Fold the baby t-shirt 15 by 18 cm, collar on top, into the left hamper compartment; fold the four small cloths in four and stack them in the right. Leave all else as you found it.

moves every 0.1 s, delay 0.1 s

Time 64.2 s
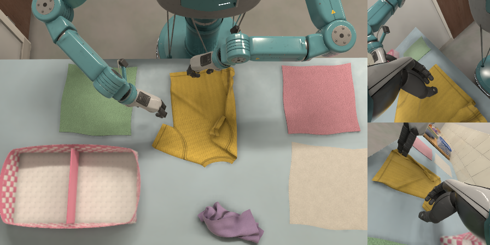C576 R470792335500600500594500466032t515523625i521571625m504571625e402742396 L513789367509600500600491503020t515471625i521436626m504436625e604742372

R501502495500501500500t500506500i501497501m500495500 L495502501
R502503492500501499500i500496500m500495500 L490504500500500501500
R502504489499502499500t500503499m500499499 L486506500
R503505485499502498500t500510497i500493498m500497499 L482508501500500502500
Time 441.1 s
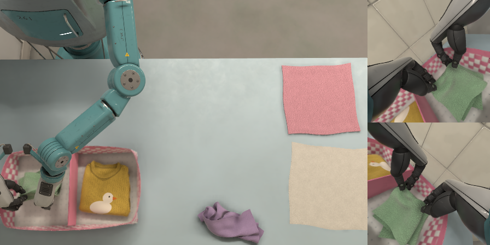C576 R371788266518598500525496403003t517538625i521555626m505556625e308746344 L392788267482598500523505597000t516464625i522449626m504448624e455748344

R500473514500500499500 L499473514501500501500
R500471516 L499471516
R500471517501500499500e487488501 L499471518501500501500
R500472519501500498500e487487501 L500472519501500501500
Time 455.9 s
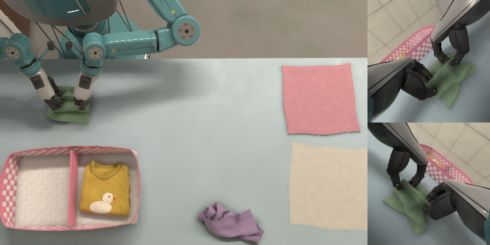C576 R390803350518598500525496403004t517544620i521562623m505564623e301762377 L411803350482598501524504597022t516469623i521433625m504431625e496765392

R499492500t499496502 L501492500
R499491500t499495502 L501491500t500503501
R498491499500499500500t499495502i500501501e498492495 L502490500500501500500
R499490497500496501500t499495502i500502501m500500501 L503490500500503499500e505491496
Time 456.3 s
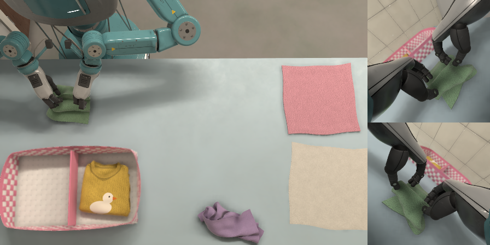C576 R389799350518598500525496403009t516539622i521562624m505564624e301761376 L411799350482598501524504597031t515476624i521430625m504430625e496764391

R499490495501493502500i500502501 L503490502500506498500e506488496
R499489492501488502500 L504489503500510498500
R499489490501484502500t500489501i500505500m500504500 L504489504501513498500
R500489488501483503500t500488501i500506500m500506500 L504489504501514497500
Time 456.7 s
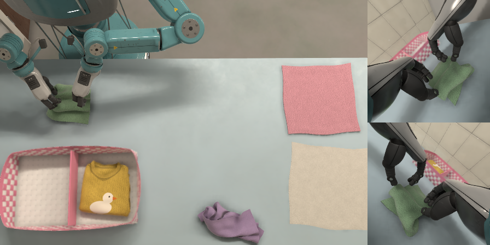C576 R388794347515599504541498409017t515533624i521565625m504565625e298754374 L413794351485599503537503593031t515476625i521430625m504430625e500758390

R500490488501483503500 L504490504501514497500
R500492491501486502500 L504493503501511498500
R500494494500491501500 L502495502501508498500
R500497497500495501500 L501497501
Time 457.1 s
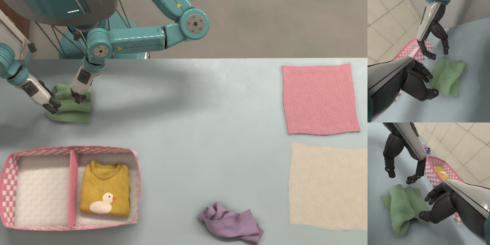C576 R388791343510599507558500419031t515524625i521570625m504570625e297748372 L415791352490599506552500585031t515476625i521430625m504430625e502754390

hold
hold
hold
R502500498500498500500t500503499 L500501502500502500500
R505501496499495500500t500508499i500497500m500498500 L501501504499505499500
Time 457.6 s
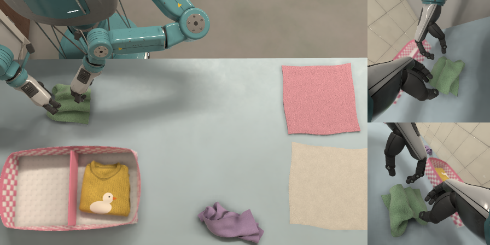C576 R388791342509599508560501420032t515524625i521570625m504570625e297748371 L415790353490599506553500585031t515476625i521430625m504430625e503753389

R508501492498491501500t500502500i500501500m499500500 L503500507499508499500
R510502490498488501500t500506499i500497499m500498499 L504500509499512499500
R513502488498485501500t500497500i500499500m500499500 L504500510498515498500
R515503487498482502500 L504500511498516498500
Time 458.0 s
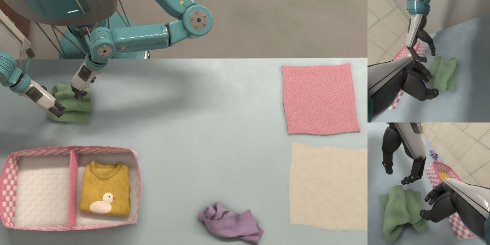C576 R393792338506600507573500432024t515529624i521568625m504569625e301746369 L416791356493600506567500574031t515476625i521430625m504430625e506751392

R515503487497481502500t500496501 L504500511498517498500
R516503488497481501500 L504500511498518498500
R515504491498482501500 L503500509498518498500
R514504493498483501500 L502500506499517499500
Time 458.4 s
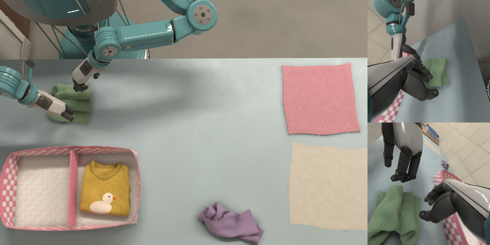C576 R399793333502600505589500455028t515525624i521568625m504568625e308744365 L418791361498600503584500555031t515476625i521430625m504430625e509748394

R513505495497484500500 L501500504499516500500
R513506496498484499500e515499496 L500501503499515500500
R513508498498484499500 L500501502499516500500
R514509498498484500500 L500501501499517499500
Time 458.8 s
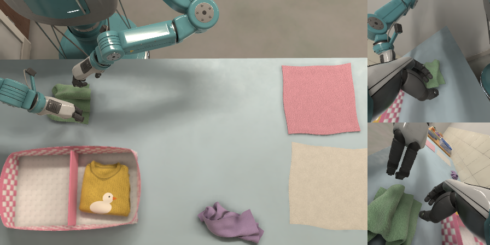C576 R405796331502600502597499478028t515525625i521568625m504568625e315744363 L418791362499600502594501533031t515476625i521430625m504430625e509746393

R513510498498485500500 L500502501499517499500
R511510498498487499500 L500502502499516500500
R508511499499490500500 L499502502499514500500e498497494
R505511500499493500500 L499501501499512500500
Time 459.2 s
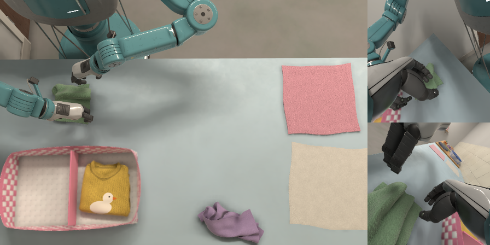C576 R409800331502600500600498496028t515525625i521568625m504568625e321747363 L418792363499600501599501513031t515476625i521430625m504430625e508746392

R503510500 L500500500500509500500
R501511500 L500500500500506500500
R500512500
R500511500 L500501500
